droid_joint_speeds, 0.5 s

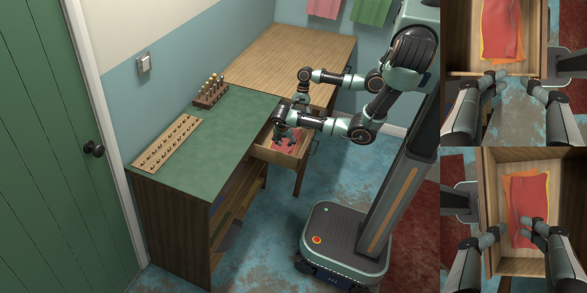R joints 4 -8 84 9 -92 0, 419 -114 832, -7 29 -96, 100 2 -7, 22, tips 0 -20 145, 12 19 146, -12 19 147. L joints 4 -8 82 16 -90 -1, 420 92 832, -7 -41 -91, -100 3 6, 22, tips 0 20 146, 12 -19 147, -12 -19 147. Torso joints 863. Base. Camera 175 1280 1828, 33 -68 -66, -89 -45 1

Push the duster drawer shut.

[0.00, 0.02, 0.00, 0.03, 0.00, 0.00, 0.83, 0.000, 0.000, 0.000, 0.000, 0.000, 0.000, 0.000, 0.000, 0.000, 0.00, -0.02, 0.00, -0.03, 0.00, 0.00, 0.82, 0.000, 0.000, 0.000, 0.000, 0.000, 0.000, 0.000, 0.000, 0.000, 0.000, -0.002, 0.138, 0.000]
